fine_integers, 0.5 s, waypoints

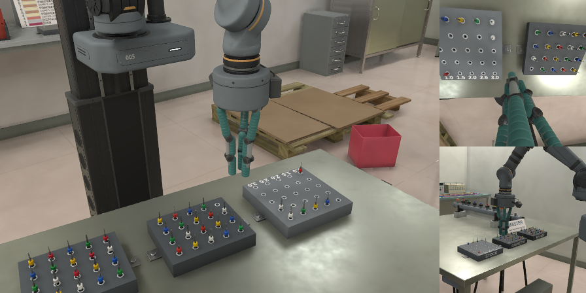R 569 7 95, 0 0 -100, 61 -79 0, 15. Camera 1087 -406 484, -73 51 -46, 58 81 -1
56923,738,9496,-29719,-10153,47,1501

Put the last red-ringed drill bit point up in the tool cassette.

58022,16642,8429,-29686,-10175,46,1500
